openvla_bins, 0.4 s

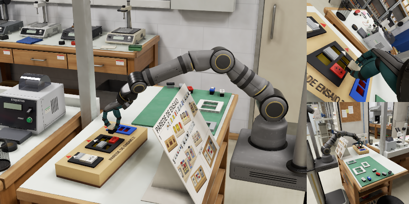R -158 92 1579, 2 92 38, -92 -14 37, 19, tips 13 24 104, 17 56 105, 3 56 105. Base. Camera 793, 0 -93 -38

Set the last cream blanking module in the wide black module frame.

122 141 126 127 128 128 14 128 128 128 128 128 128 128 128 128 128 128 128
